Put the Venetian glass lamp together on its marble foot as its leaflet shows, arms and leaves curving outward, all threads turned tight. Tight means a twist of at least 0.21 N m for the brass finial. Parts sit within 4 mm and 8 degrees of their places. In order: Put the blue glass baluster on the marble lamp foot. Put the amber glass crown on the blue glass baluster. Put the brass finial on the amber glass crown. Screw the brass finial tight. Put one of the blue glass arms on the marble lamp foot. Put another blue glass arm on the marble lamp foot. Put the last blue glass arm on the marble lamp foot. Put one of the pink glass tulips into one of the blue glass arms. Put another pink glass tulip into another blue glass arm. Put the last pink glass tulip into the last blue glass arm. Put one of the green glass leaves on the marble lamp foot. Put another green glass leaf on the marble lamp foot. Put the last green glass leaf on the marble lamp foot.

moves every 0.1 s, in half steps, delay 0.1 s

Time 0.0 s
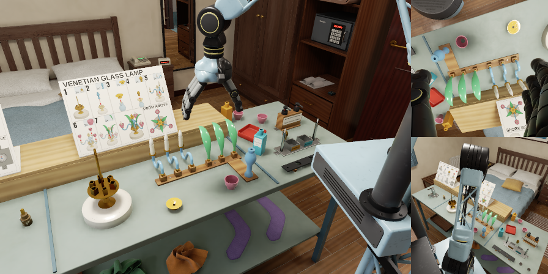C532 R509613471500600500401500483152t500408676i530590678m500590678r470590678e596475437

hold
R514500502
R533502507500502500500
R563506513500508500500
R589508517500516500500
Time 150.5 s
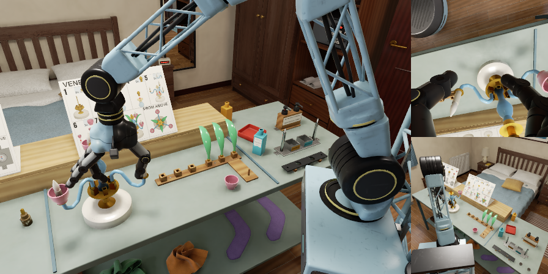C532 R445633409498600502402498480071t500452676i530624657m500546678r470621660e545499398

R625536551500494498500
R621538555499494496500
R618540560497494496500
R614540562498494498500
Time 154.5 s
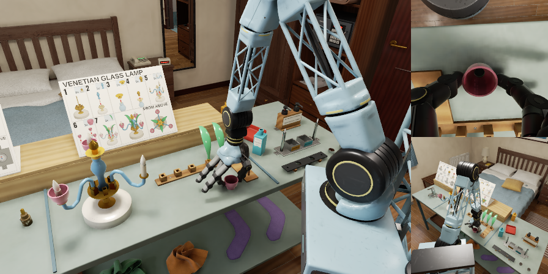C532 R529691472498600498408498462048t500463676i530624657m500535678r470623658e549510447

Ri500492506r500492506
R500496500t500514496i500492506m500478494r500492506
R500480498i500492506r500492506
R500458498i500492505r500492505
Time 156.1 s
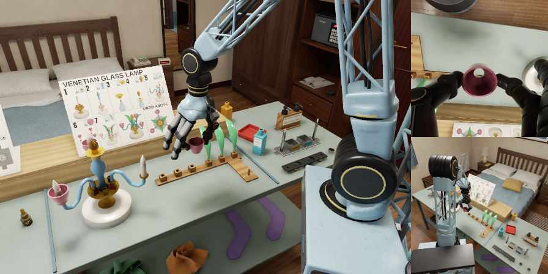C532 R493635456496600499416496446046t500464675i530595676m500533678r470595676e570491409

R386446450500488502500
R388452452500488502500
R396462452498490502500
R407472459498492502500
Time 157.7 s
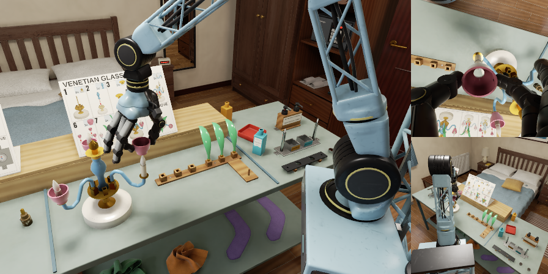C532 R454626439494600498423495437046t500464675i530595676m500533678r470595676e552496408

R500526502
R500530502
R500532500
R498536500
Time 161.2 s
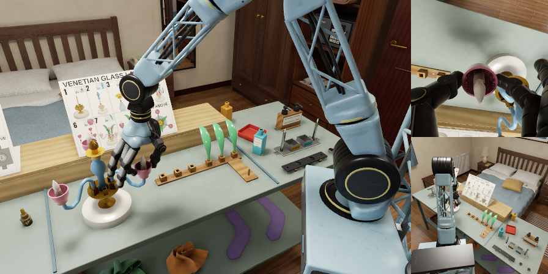C532 R454649439494600498423494437046t500464675i530595676m500533678r470595676e540503413

R500504500t500510498m500484496
R500508500t500503499m500495499
Rt500499500m500501500
hold
Rt500499500
Rt500499500m500501500
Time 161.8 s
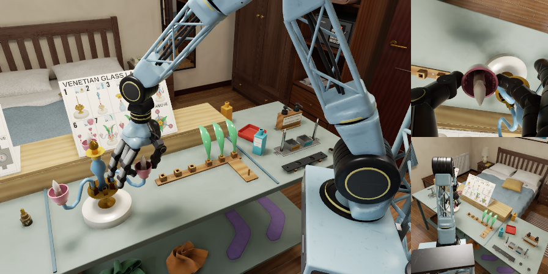C532 R453650439494600499423494437048t500463675i530595676m500535678r470595676e539503413

Rt500496500m500503500
Rt500492500i500511494m500508500r500511494
R500492502t500491500i500517491m500509500r500520489
R500482502t500494500i500517490r500520488
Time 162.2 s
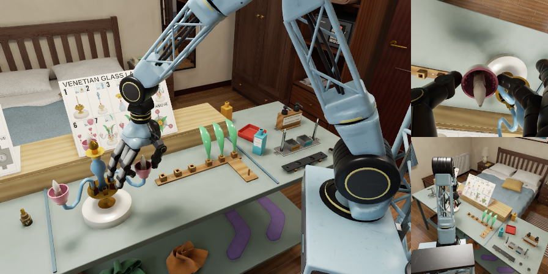C532 R453650439494600499423494437055t500460675i530597675m500538678r470597675e539503413

R500468500i500516489m500503500r500514490
R500460500i500514490r500511491
R500466500i500510492r500508494
R500478500i500506495
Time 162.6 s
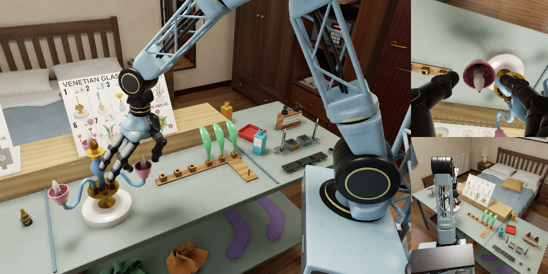C532 R454643439493600499423494437067t500454675i530621660m500544678r470620660e543501412

R498490500r500503498
hold
R500500500
hold
R502496502t500501500m500499500
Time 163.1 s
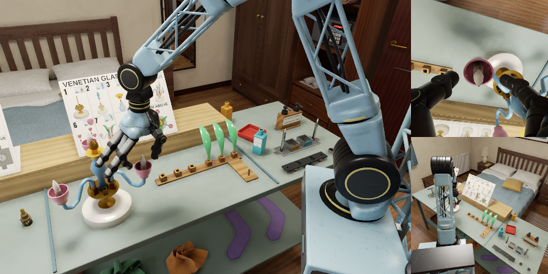C532 R453642439494600499423494437067t500454675i530625657m500544678r470625657e544500411

R503478506t500505500m500495500
R508458515t500508500m500492500
R526442539498502498500t500511500m500489500
R544442568495506497500t500502500i500499501m500497500
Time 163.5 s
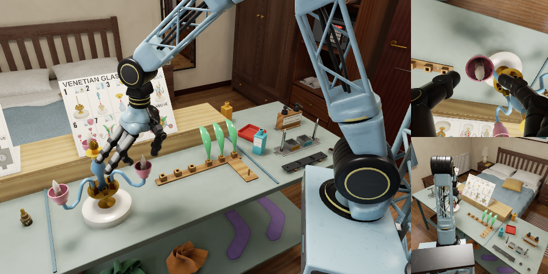C532 R454637441494600499423494437059t500458675i530625657m500540678r470625657e547499411

R560460596493508495500t500506499i500495504m500491498r500497502
R569482611491508495500t500501500i500500499m500498500r500499500
R572502617491508495500t500504501i500501499m500497501r500501499
R574514619491510495500t500502500i500502498m500497500r500501499
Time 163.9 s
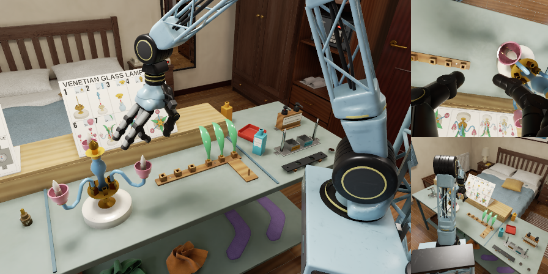C532 R466629459496600495420493440044t500464675i530622659m500531677r470622659e554497416

R574526617491510493500t500508499i500497503m500487497r500496503
R571532615493510493500t500501500i500501500m500500501r500501500
R571538615493510495500m500504501
R571540613493510495500t500498501
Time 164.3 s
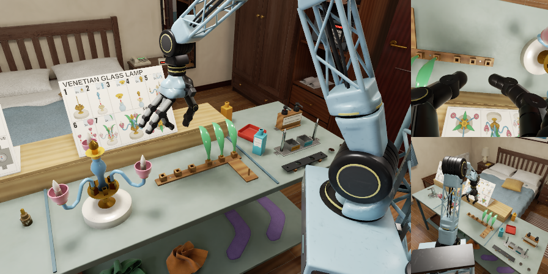C532 R481633483499599488416493446033t500468675i530623658m500525677r470622659e554500427

R568546609493508495500
R564548604495508495500
R557550589495506495500e483538561
R547548572497504496500
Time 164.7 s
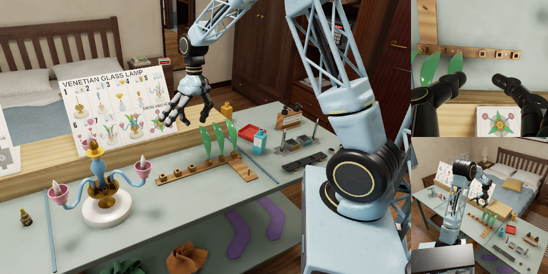C532 R493641503501599483413493451041t500466676i530625657m500531678r470625657e552507443

R527546545
R511542521
R505526505
hold
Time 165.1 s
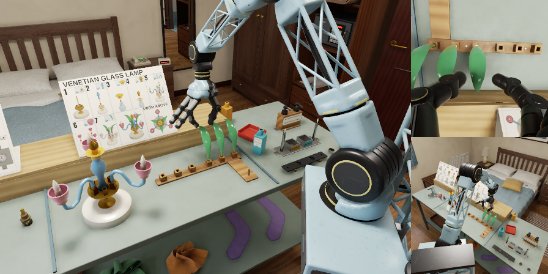C532 R502652517503598481411493454042t500466676i530625657m500531678r470625657e549513452

hold
hold
R499514494
R499528492502502500500
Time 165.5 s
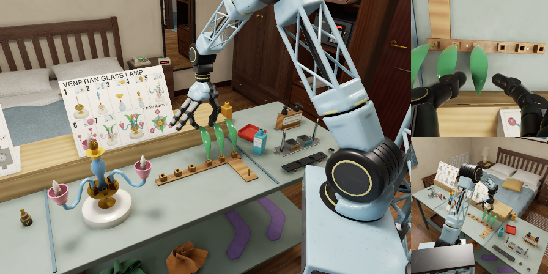C532 R502653517503598482411494454042t500466676i530625657m500531678r470625657e548514452

R501536492
R501532494
R501520496
hold
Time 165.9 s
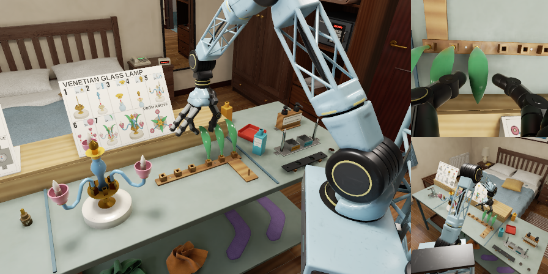C532 R502659515503598482411494455042t500466676i530625657m500531678r470625657e547515454

hold
hold
R500500500498500502500t500502500m500499500
R500502500t500505500m500495500
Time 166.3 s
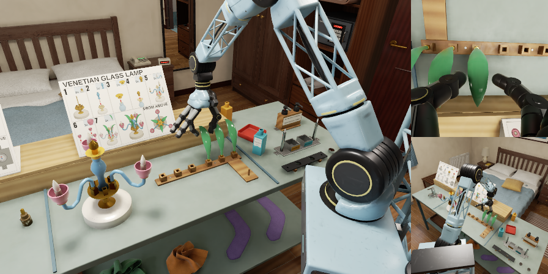C532 R502661515503598482411494455042t500466676i530625657m500531678r470625657e547516454

Rt500509500m500492500
Rt500511500m500489500
Rt500502499i500499501m500497499r500499501
Rt500504498i500496503m500492497r500495504
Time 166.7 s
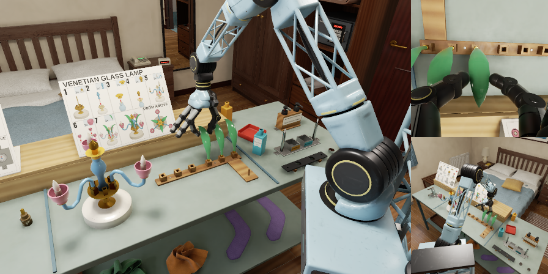C532 R502661515502598482411493455031t500472676i530625657m500526678r470625657e547516454

Rt500508496i500493506m500485494r500493506
Rt500510497i500493506m500485495r500493506
Rt500511497i500492506m500485495r500492506
Rt500510497i500492506r500492506
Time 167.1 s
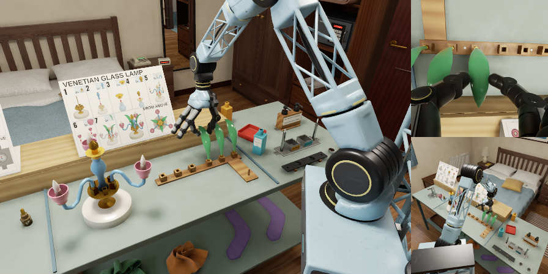C532 R502661515502598482411493455028t500473675i530620661m500524677r470620661e547516454

R500496500i500492506r500492506
R500478500i500492505r500492505
R500458500i500492505r500492505
R498448502r500493504
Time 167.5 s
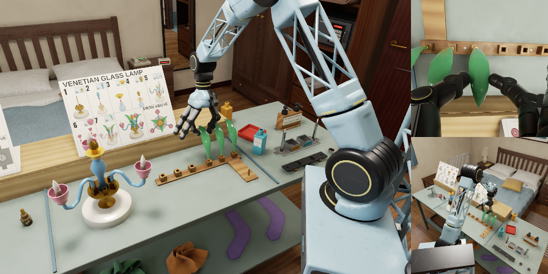C532 R502659515502598482411493455028t500473675i530609669m500524677r470609669e547515454

R489448508i500494503r500493504
R464450515
R434450520i500495502r500496502
R404448510i500495502r500497501
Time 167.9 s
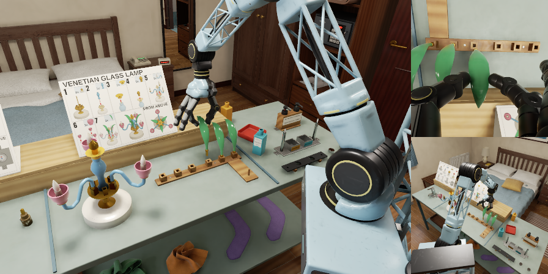C532 R500650516501598482411493455028t500473675i530602673m500524677r470601674e549512451

R387444498500498500500i500495502r500497501
R378442481500490500500
R380442469500482500500r500497501e451520483
R381446459502472500500
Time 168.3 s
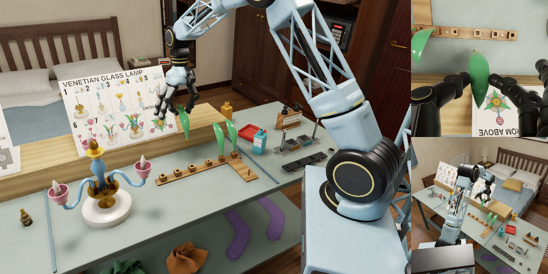C532 R477637517502598482412493452028t500473675i530596676m500524677r470597675e541516450

R382446452502462502500
R385448444500456500500
R388448439500454500500
R389452433500454500500
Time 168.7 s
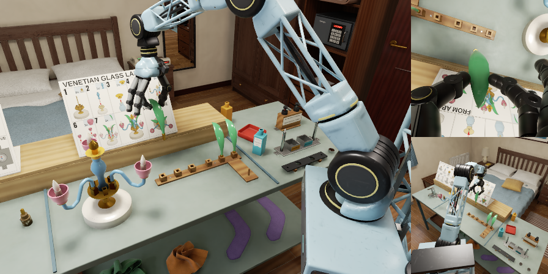C532 R452625507507598484427494432028t500473675i530595676m500524677r470594676e531521446

R390452427500452500500
R394456422498452498500
R397460418498454498500
R400464411496454499500
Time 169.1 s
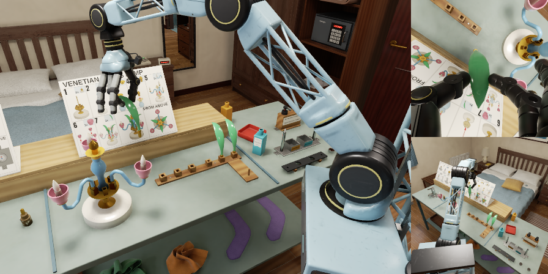C532 R429615492513598487455494411028t500473675i530595676m500524677r470594676e519529443

R405468405495454497500
R410476398495460497500
R416486393496468499500
R427500387498480498500
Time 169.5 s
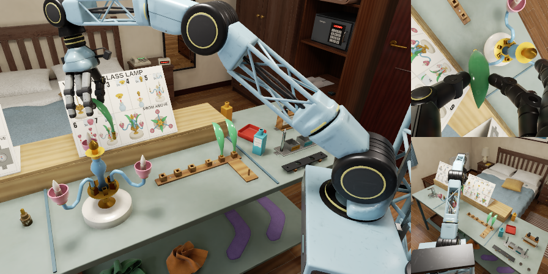C532 R410608473519598489485492401028t500473675i530595676m500524677r470594676e504543437

R443518385498490498500
R464544394498496500500
R485560413
R500566445
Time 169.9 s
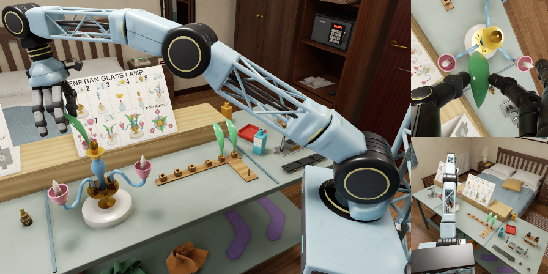C532 R398610452521597490495491401028t500473675i530595676m500524677r470594676e495551427

R504562473
R503550492
R502532500
R502516500
